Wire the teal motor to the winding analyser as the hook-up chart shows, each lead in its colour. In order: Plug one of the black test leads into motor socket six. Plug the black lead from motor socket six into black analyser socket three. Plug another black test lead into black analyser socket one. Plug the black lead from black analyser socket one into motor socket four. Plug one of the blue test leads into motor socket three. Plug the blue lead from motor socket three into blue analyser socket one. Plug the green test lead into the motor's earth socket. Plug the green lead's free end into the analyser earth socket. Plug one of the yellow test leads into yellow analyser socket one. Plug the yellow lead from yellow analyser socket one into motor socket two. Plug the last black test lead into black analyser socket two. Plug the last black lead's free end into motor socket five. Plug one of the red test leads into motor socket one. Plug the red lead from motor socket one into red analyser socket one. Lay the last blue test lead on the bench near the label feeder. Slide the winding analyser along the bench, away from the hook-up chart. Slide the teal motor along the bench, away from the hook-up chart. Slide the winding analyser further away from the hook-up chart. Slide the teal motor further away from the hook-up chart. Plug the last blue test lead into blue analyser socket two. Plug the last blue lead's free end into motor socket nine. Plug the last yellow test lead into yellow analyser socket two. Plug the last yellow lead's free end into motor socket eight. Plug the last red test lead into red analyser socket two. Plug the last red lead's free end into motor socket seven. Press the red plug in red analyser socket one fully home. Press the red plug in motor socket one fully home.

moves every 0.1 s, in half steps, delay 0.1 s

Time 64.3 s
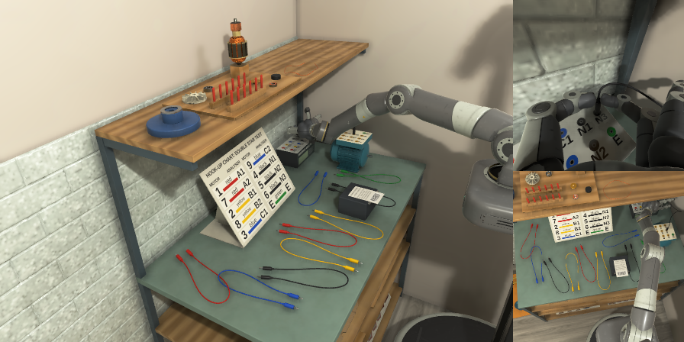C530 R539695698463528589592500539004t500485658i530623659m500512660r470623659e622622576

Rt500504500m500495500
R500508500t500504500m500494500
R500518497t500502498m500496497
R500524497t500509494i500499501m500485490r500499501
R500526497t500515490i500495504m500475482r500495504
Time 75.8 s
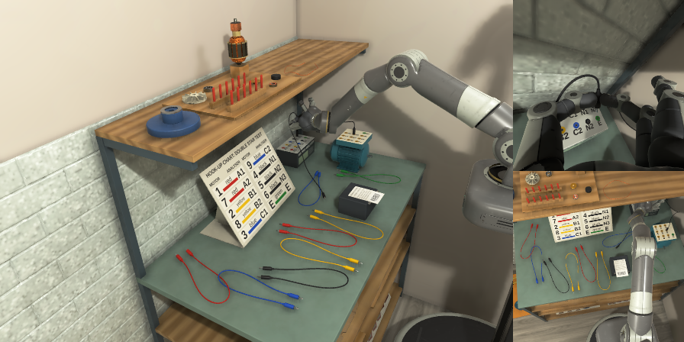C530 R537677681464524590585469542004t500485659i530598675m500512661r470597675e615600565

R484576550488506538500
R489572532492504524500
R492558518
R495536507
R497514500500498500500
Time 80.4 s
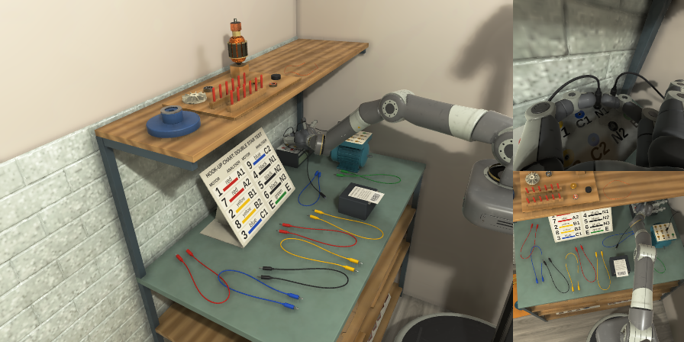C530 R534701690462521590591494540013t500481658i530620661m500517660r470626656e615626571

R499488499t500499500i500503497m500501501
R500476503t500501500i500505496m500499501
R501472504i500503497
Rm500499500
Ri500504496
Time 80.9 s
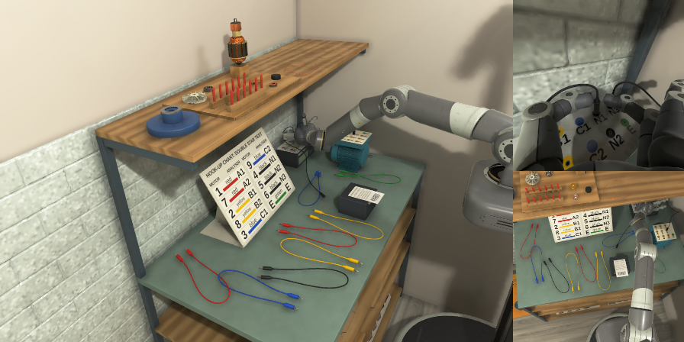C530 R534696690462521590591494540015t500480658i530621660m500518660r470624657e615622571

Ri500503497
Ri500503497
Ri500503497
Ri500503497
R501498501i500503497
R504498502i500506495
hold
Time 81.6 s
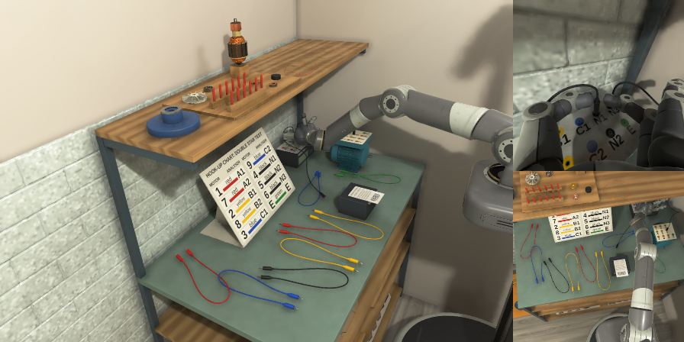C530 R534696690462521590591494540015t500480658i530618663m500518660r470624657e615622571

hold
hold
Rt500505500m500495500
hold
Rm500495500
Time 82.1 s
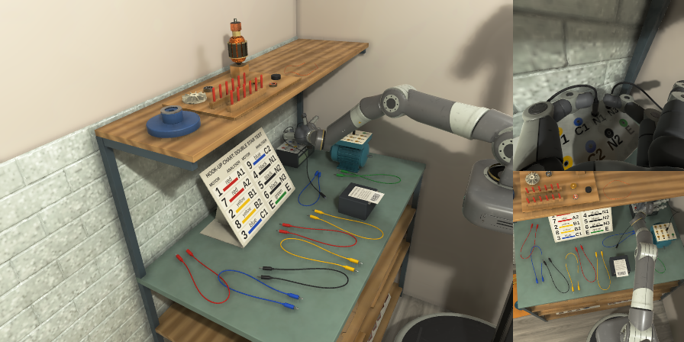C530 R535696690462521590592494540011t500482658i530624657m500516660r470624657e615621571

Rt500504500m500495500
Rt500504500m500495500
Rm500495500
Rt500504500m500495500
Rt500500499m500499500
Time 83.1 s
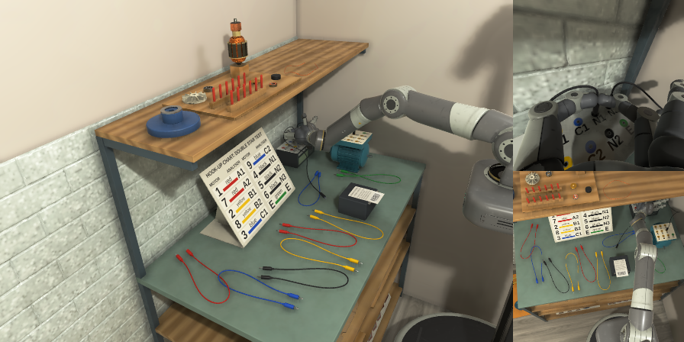C530 R534696690462520590592494540000t500487658i530619662m500508660r470617664e615623571

R503534494i500492506m500474481r500495504
R502532496i500492505r500495503
R503530494t500517488i500492505r500494504
R503526494i500493504
R502520496i500492504m500473480r500495503
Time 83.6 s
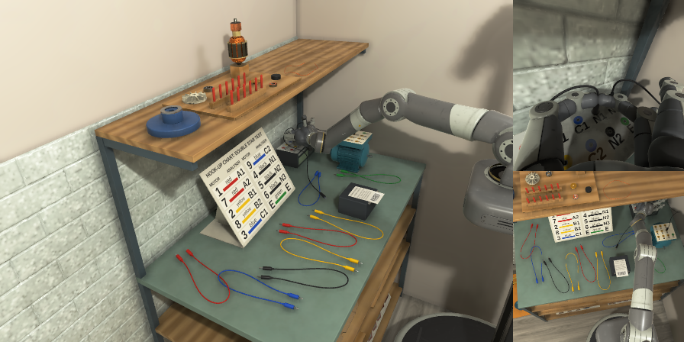C530 R534698690462519591592494540000t500488658i530607671m500508660r470607671e615625572

R502516496
Ri500494503
Ri500494503r500498501
hold
hold
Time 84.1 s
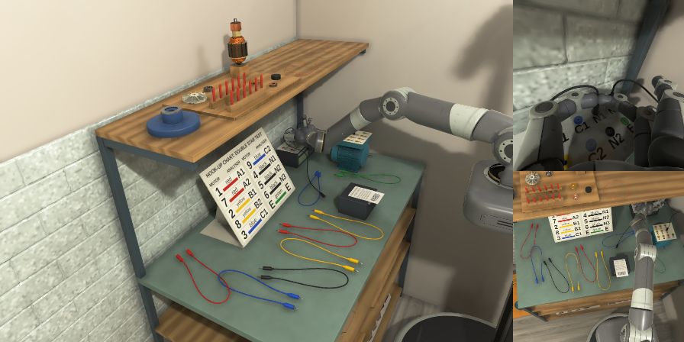C530 R534698690462519590592494540000t500488658i530597675m500508661r470603673e615624572

R500508497t500515490i500501499m500476483r500501499
R500500500t500507494i500513493m500489491r500510493
R500498500t500496498i500521488m500504498r500515490
Rt500493499i500522487m500510499r500516489
R500494497t500492500i500516489m500511500r500515489
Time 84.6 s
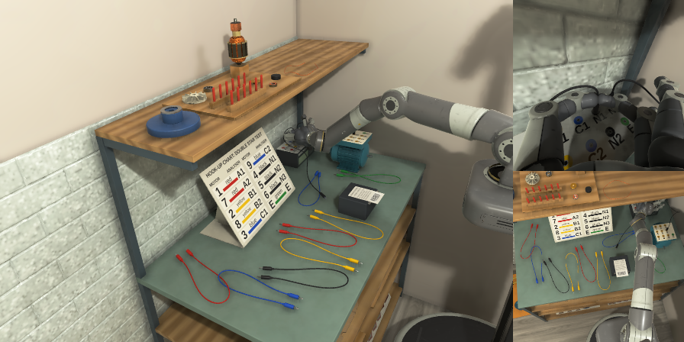C530 R534697690462521590592494540000t500486657i530611668m500509659r470613666e615623571

R499488499i500510492
Rt500497501i500506495m500503501
R500498500r500502498
hold
Rm500499500
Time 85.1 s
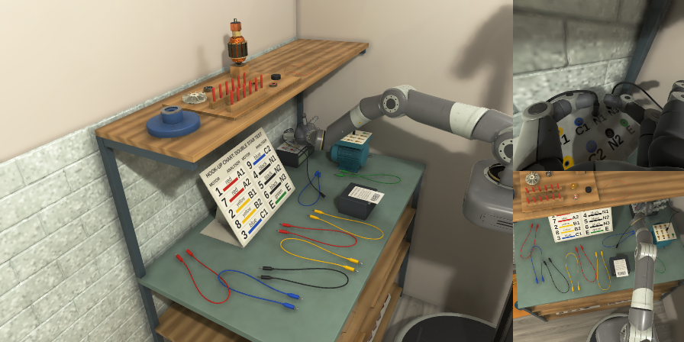C530 R534696690462521590591494540015t500480658i530624658m500518660r470624657e615622571

Rt500497500m500502500
R500496500
R500494500t500496500
hold
R499498499m500501500
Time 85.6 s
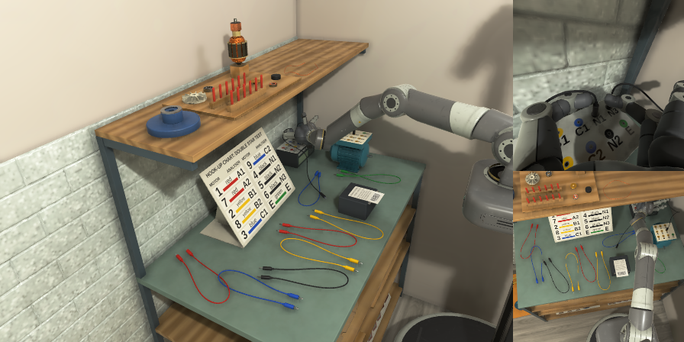C530 R534695690462521590592494540020t500477658i530625657m500520660r470625657e615621571

hold
hold
R502496493
R505494485
R511488474
R516486467
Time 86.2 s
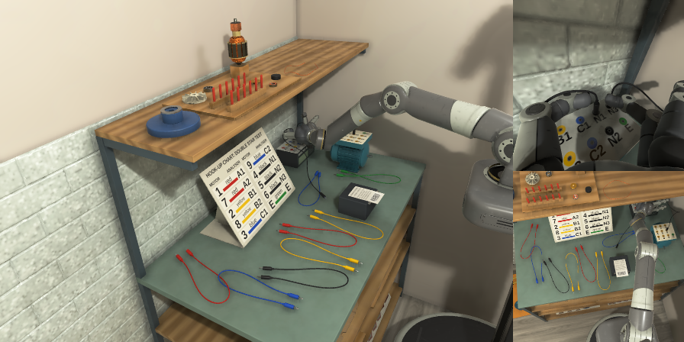C530 R535694687462521590591494540021t500476658i530625657m500521660r470625657e616616571

R519482458
R522482453t500501500
R513484450497498500500
R505488446496496501500
R495496429487488501500
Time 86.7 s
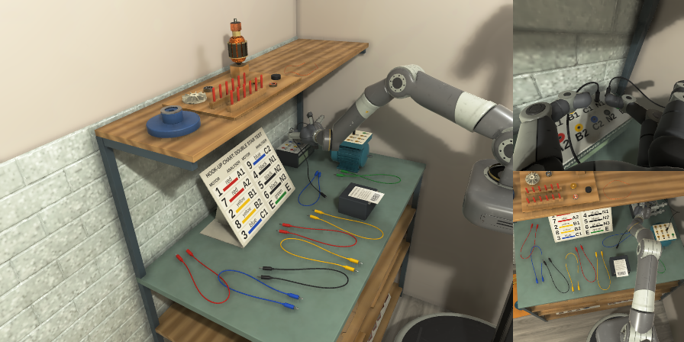C530 R539689673460522589591495542021t500477658i530625657m500521660r470625657e618601569

R487502412479480498500
R484506406475474499500
R484512406473472497500
R485518410473472495500
R485522410472472493500
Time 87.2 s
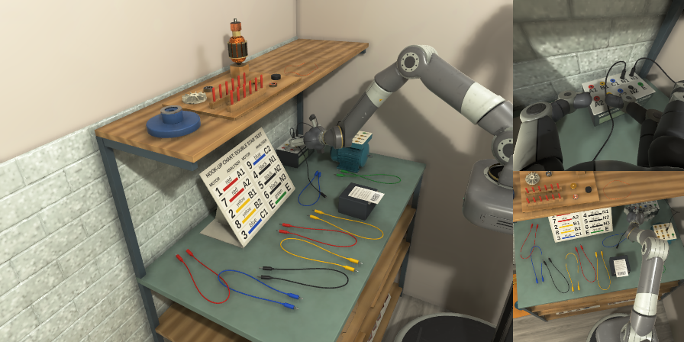C530 R535692648443541571579504561021t500477658i530625657m500521660r470625657e626585567

R492526412471472492500
R499528416471470489500
R508532422471470486500
R516536426471472483500
R524538432471476480500
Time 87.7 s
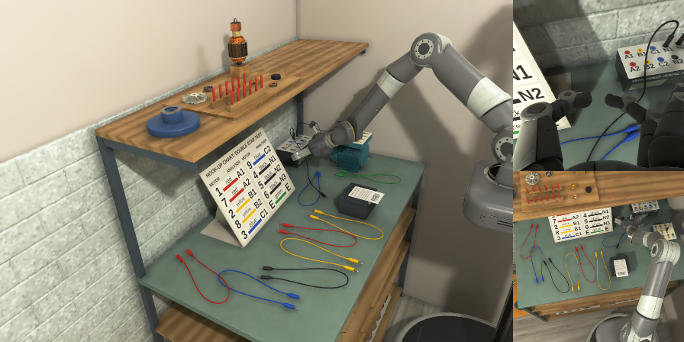C530 R535700627434561545564514575021t500477658i530625657m500521660r470625657e634580569

R531538436473478476500
R538536441474484472500
R543536444476490468500
R543532444476500465500
R542524448479508462500
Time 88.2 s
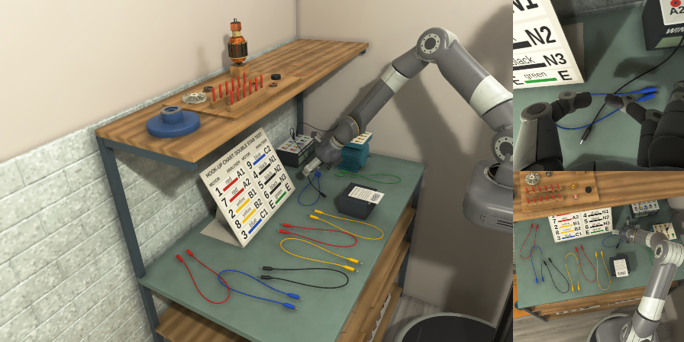C530 R547711608451585519559517579021t500477658i530625657m500521660r470625657e636575566

R535510452482514462500
R529500455485520463500
R523494454485526463500e427486420
R518490454485530463500
R514492460484534465500
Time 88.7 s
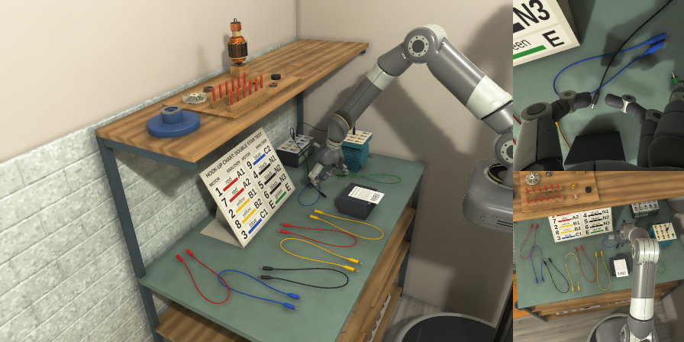C530 R555712596481597511576508565021t500477658i530625657m500521660r470625657e621570550

R507498464486534467500
R502514476488528475500
R500524489492518483500
R500518497496508490500
hold
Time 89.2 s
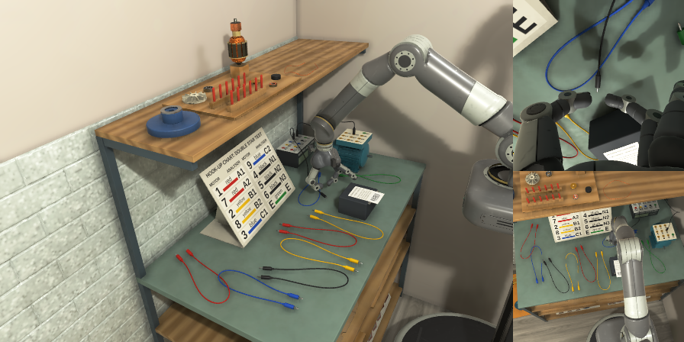C530 R557714589504600503590495544021t500477658i530625657m500521660r470625657e609576541

R501500499500500500500
hold
R500502503
R498520513500502500500
R495536521
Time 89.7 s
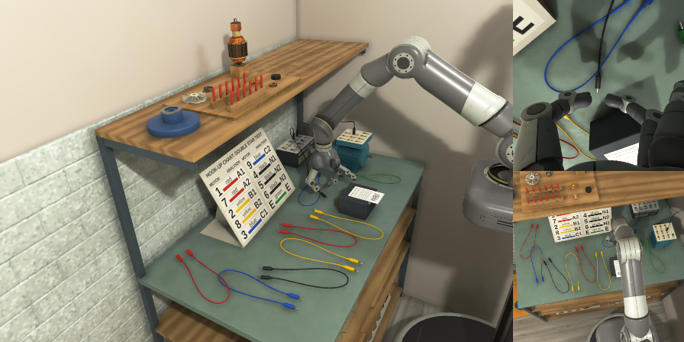C530 R557715590505600503590495544021t500477658i530625657m500521660r470625657e608577541

R495540521500502500500
R497536511500502500500
R500528506
R500520503
R499510501
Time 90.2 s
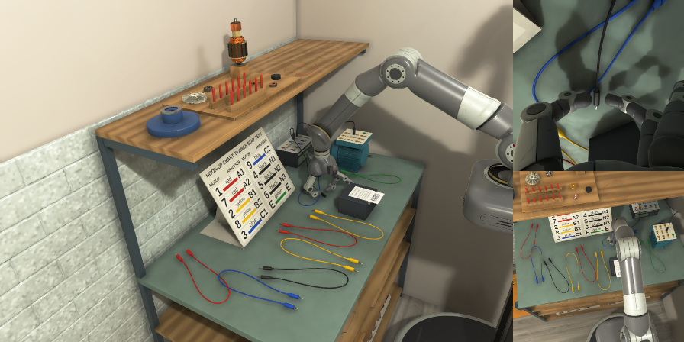C530 R556725593505600502590494542021t500477658i530625657m500521660r470625657e604586545

R500502500
hold
hold
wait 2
R499500499
hold
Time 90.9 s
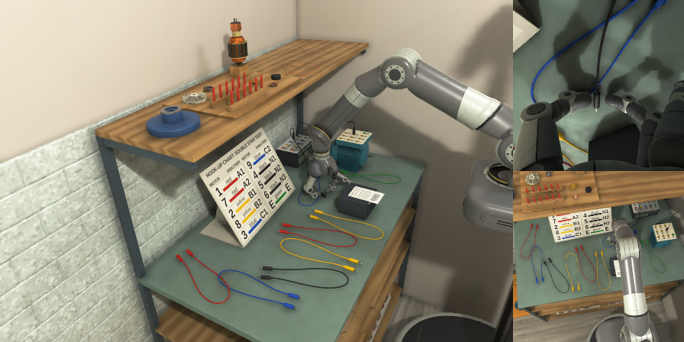C530 R556726593505600502590494542021t500477658i530625657m500521660r470625657e604586545

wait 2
Rt500505500m500495500
hold
Rm500495500
Rt500504500m500495500
Rt500503500m500495500
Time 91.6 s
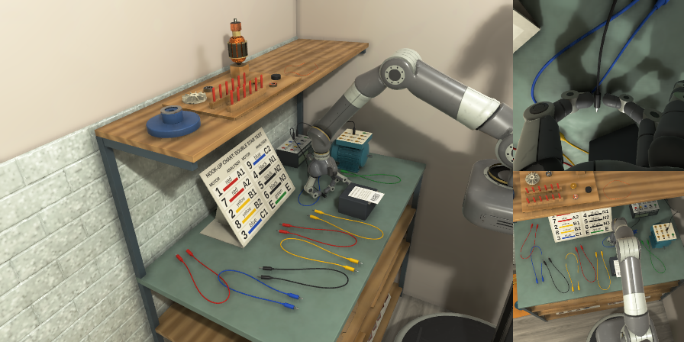C530 R556726593505600502590494542011t500481658i530625657m500516660r470625657e604586545

Rt500503500m500495500
Rt500504500m500495500
Rt500504500m500495500
Rt500503498m500494497r500499501
Rt500504497i500498502m500492496r500496504
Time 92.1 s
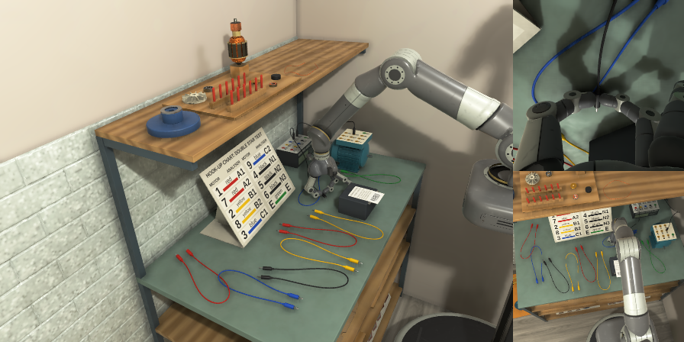C530 R556726593505600502590494542004t500484659i530625657m500511661r470625657e604586545

Rt500505497i500496503m500491495r500493506
Rt500506497i500495504m500490495r500494505
Rt500506496i500496503m500490494r500497502
Rt500507496i500493505m500489494r500497502
Ri500493505r500495503
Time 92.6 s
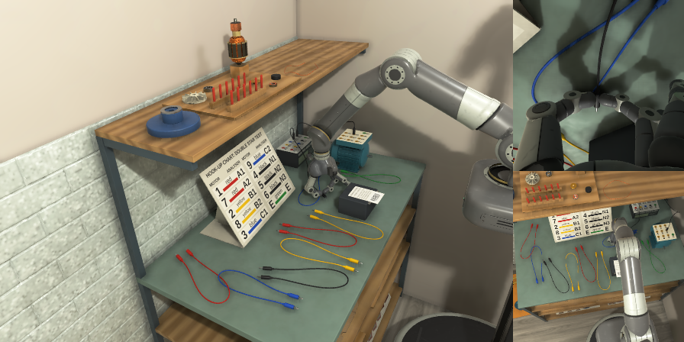C530 R556726593505600502590494542004t500484659i530619661m500511661r470618663e604586545

R501488501t500508496i500493505m500488493r500494504
R503462506500500503500t500508495m500487492r500495504
R505440517507500510500t500509495i500497502m500486492r500496503
R511432530515498519500
R517438536523496525500t500510494i500497502m500485491r500497502
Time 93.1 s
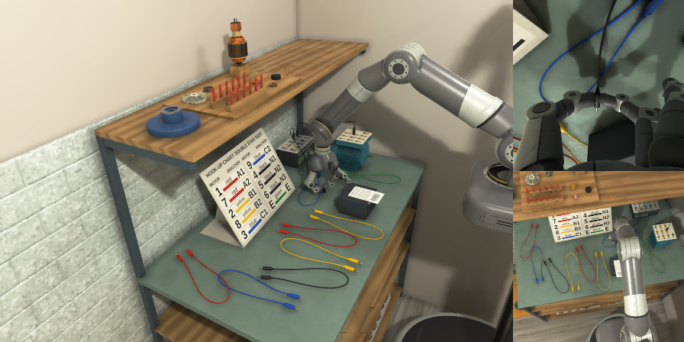C530 R557716596499600506591498542004t500484659i530611667m500511661r470611667e610576543

R518448538526498528500
R518458535526500528500i500497502m500483490r500497502
R518462532526500528500t500511493i500497502m500483489
R519462526527502527500
R519464521527502527500t500512492i500497502m500481488r500498501
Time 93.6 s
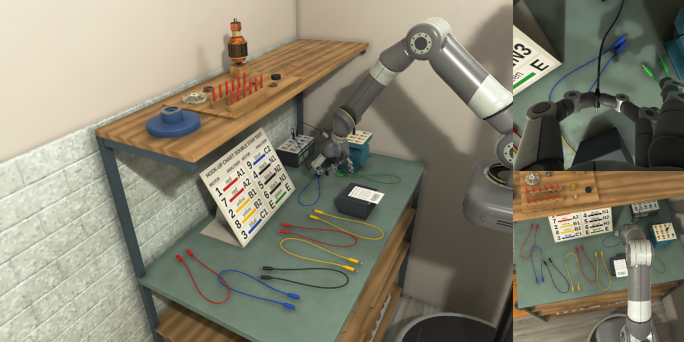C530 R561704605476593527589510545004t500484659i530608669m500511661r470608670e621563541

R519464518527504527500r500497501
R522460515527506527500t500513492i500497502m500480487r500497502e520476484
R522458509529508525500
R518456502529510525500t500514491i500497501m500479486r500498501
R520452501530512524500
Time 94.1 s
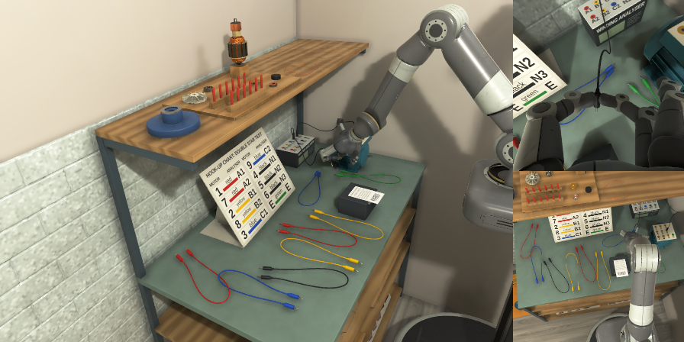C530 R566692610455572553587521544004t500484659i530604672m500511661r470605672e628555536

R523450501533514521500i500498501m500477485r500497501
R527448503535516517500t500515490i500498501r500498501
R527446505536520513500m500476484r500497502
R529446514538522509500t500516489i500497502m500476483
R534450523537522504500
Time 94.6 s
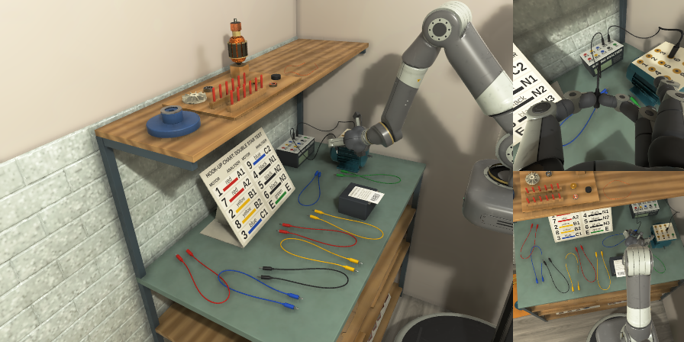C530 R573678612454547575589524540003t500484659i530601673m500511661r470601673e625553529

R539454540537522499500t500517488i500497502m500475482r500497501
R541460560538522495500
R542474575539520492500t500518488i500497501m500474481r500497501
R542492590534518490500
R537518591526514490500
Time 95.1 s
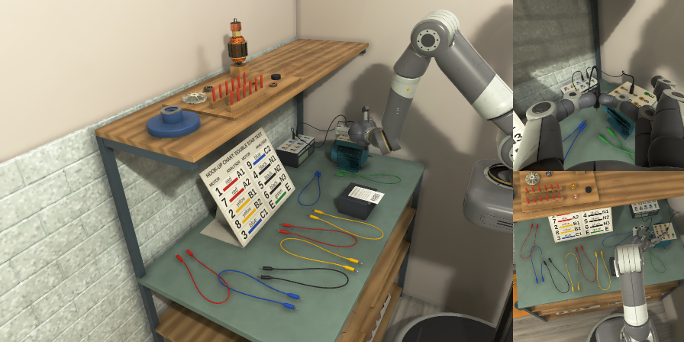C530 R585665627472515595596508527003t500484659i530597675m500511661r470597675e614563531

R529544582514508492500i500499501m500473481r500498501
R517554560506504495500
R508552536
R502538514500502500500
R503520506
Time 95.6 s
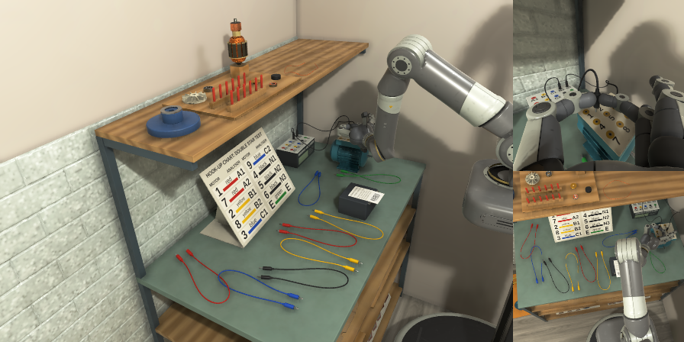C530 R591676644478507597597500522003t500484659i530596676m500510661r470595676e606579541

hold
R500500500
hold
hold
hold
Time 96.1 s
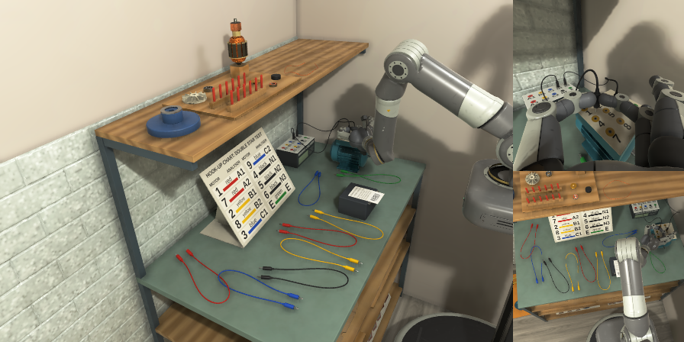C530 R591677644478507597598500522003t500484659i530595676m500510661r470595676e606580542

Rt500518487i500503498r500502499
Ri500515491r500514493
Ri500516491r500516491
Ri500515491r500515491
Ri500515489r500515490
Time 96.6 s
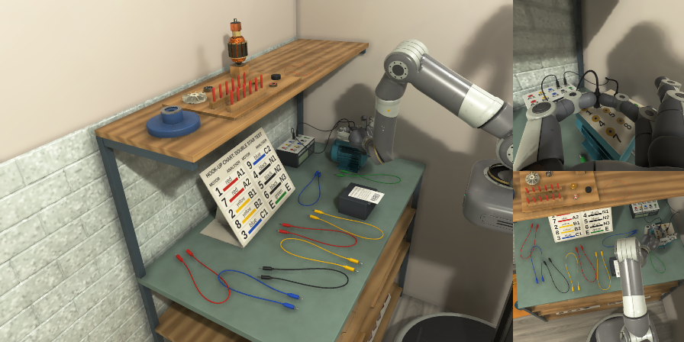C530 R591677644478507597598500522003t500484659i530609669m500510661r470608669e606580542

Ri500514489r500514490
R499500499i500512490r500512490
hold
Rr500504496
hold
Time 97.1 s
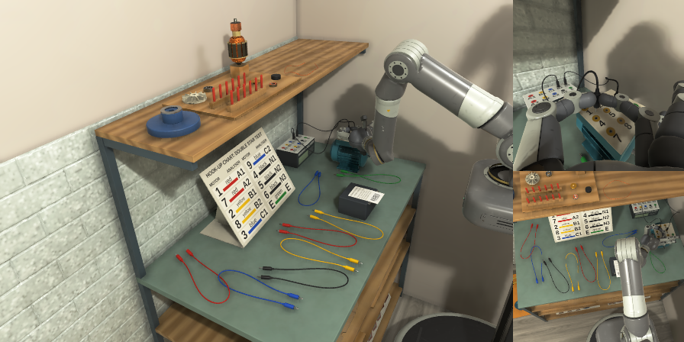C530 R591677644478507597598500522003t500484659i530625656m500510661r470622659e606580542

R501500501
hold
hold
R502510496
R503520492
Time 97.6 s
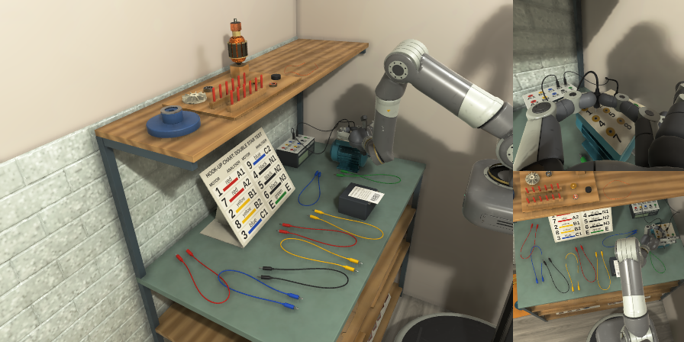C530 R591677644478507597598500522003t500484659i530626656m500510661r470624658e606581542

R500520497
R498514504
R500508508
R500508506
R500508497
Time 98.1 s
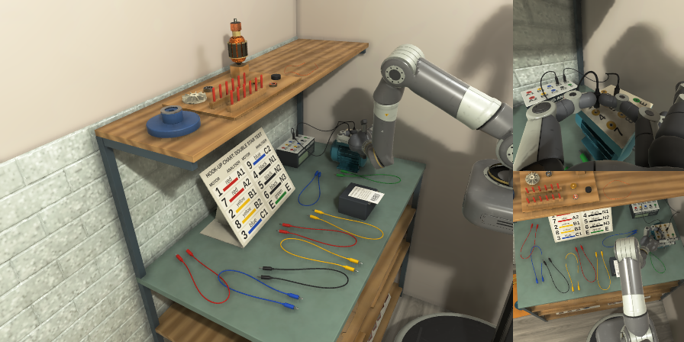C530 R591682645478507597598501522003t500484659i530626656m500510661r470624658e604584543

R502512493
R502512496
R503512494
R502510496
R500510497
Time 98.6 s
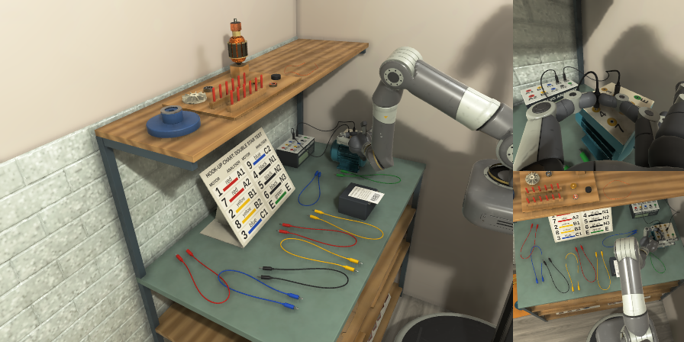C530 R591683644478507597598501522003t500484659i530626656m500510661r470624658e603586543

hold
R500510497499500499500
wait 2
R500504497t500510494m500485491r500502498
R500500500t500500499m500499500r500501500
Rt500498500m500501500
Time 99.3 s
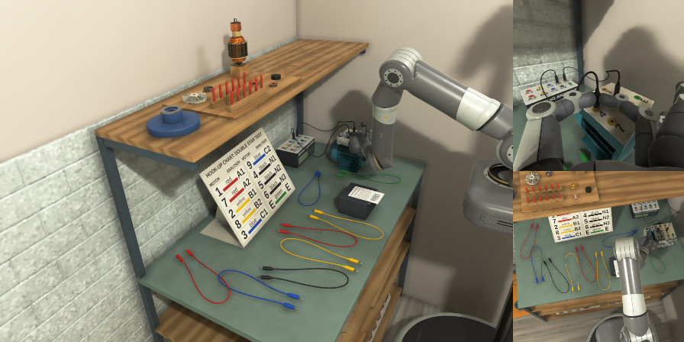C530 R591683644478507597598500522003t500484659i530626656m500510661r470623658e603585543

R500496500t500497500m500503500
R499482501502500496500t500496500m500505500r500499501
R498468504502500490500t500494500m500508500r500499501
R499476501t500497499i500499501m500506499r500501500
Rt500500499m500503499
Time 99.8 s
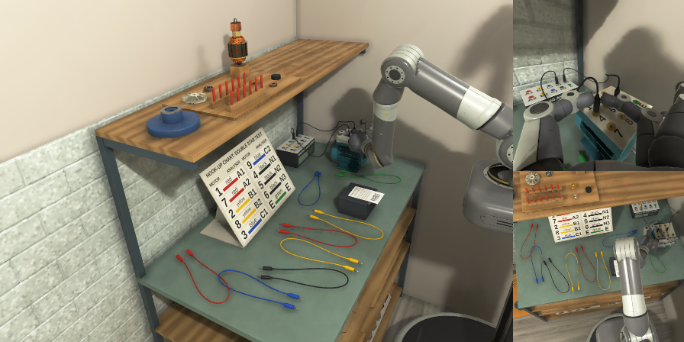C530 R591679644479507597598496522014t500479659i530626656m500516661r470623658e605581541

hold
hold
Rt500506500m500496500r500501499
Rt500506500m500495500
Rm500495500
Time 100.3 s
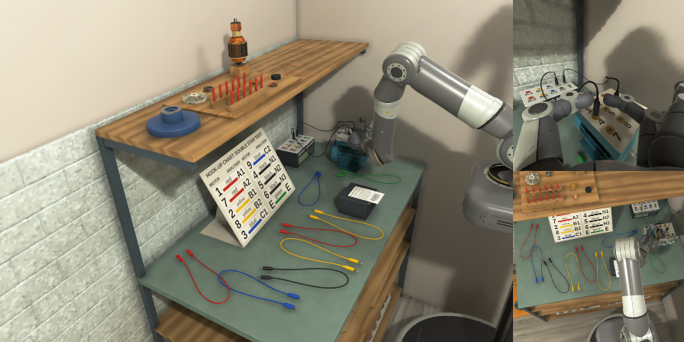C530 R591679644479507597598496522012t500482658i530625656m500516660r470623659e605581541

Rt500504500m500495500
Rt500504500m500495500
Rt500504500m500495500
R500502500t500504500m500495500
R501508499t500501499m500497499
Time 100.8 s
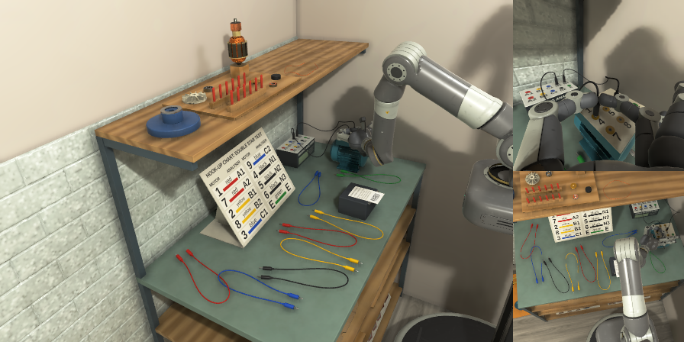C530 R591679644479507597598496522000t500487658i530625656m500510660r470623659e605581541

R501514499t500507495i500496504m500487492r500499501
R501520499t500514490i500493506m500478485r500496504
R501522499t500518487i500493506m500473480r500492507
R502526496i500492506r500491507
R502528496i500492506r500492506
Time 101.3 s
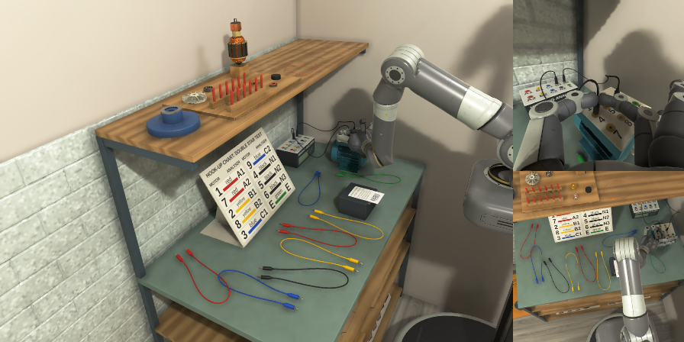C530 R591681644479506597598496522000t500487659i530619662m500509661r470617663e603584542

R502522496i500492506r500492506
Ri500492505r500493505
R500516497i500492505
R501510499i500492505r500499501
Ri500492505
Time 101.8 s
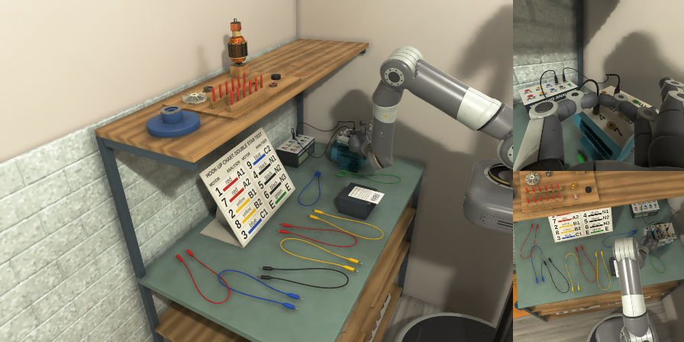C530 R591681644479506598598496522000t500487659i530608670m500509661r470608670e603585542

Ri500492504
hold
hold
R500502500t500516489i500501499m500476483r500503498
R500496500t500506494i500513493m500490491r500509493
